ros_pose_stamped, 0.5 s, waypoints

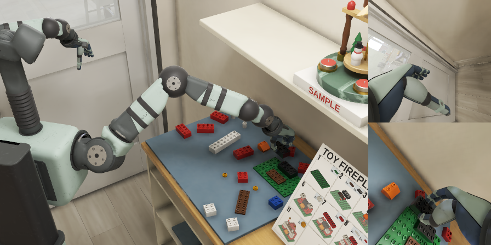R 359 -699 80, 0 0 -100, 72 -70 0, 26, tips 13 20 104, 20 59 105, 5 59 105, -8 35 47. L 515 59 234, 0 0 -100, -100 0 0, 81, tips 13 10 103, 18 -89 104, 3 -89 105, -11 -90 102. Base. Camera -806 -761 1063, 75 25 -61, 28 -96 -5
right_pose: {position: {x: 0.3593, y: -0.6994, z: 0.0795}, orientation: {x: -0.921, y: -0.389, z: 0.001, w: 0.001}}
right_gripper: {position: 0.0264}
right_thumb: {thumb_x: 0.0130, thumb_y: 0.0203, thumb_z: 0.1043}
right_index: {index_x: 0.0200, index_y: 0.0592, index_z: 0.1053}
right_middle: {middle_x: 0.0050, middle_y: 0.0594, middle_z: 0.1049}
right_ring: {ring_x: -0.0082, ring_y: 0.0355, ring_z: 0.0474}
left_pose: {position: {x: 0.5155, y: 0.0589, z: 0.2342}, orientation: {x: 0.707, y: -0.707, z: -0.001, w: 0.000}}
left_gripper: {position: 0.0806}
left_thumb: {thumb_x: 0.0126, thumb_y: 0.0103, thumb_z: 0.1033}
left_index: {index_x: 0.0178, index_y: -0.0890, index_z: 0.1043}
left_middle: {middle_x: 0.0034, middle_y: -0.0895, middle_z: 0.1053}
left_ring: {ring_x: -0.0106, ring_y: -0.0901, ring_z: 0.1021}
base: {forward: 0.0000, left: 0.0000, turn_left: 0.000}

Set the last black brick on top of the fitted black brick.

right_pose: {position: {x: 0.3116, y: -0.7332, z: 0.0667}, orientation: {x: -0.920, y: -0.391, z: 0.002, w: -0.003}}
right_gripper: {position: 0.0117}
right_thumb: {thumb_x: 0.0148, thumb_y: 0.0375, thumb_z: 0.0996}
right_index: {index_x: 0.0190, index_y: 0.0504, index_z: 0.1032}
right_middle: {middle_x: 0.0044, middle_y: 0.0506, middle_z: 0.1019}
right_ring: {ring_x: -0.0082, ring_y: 0.0350, ring_z: 0.0477}
left_pose: {position: {x: 0.5157, y: 0.0588, z: 0.2342}, orientation: {x: 0.707, y: -0.707, z: -0.002, w: 0.000}}
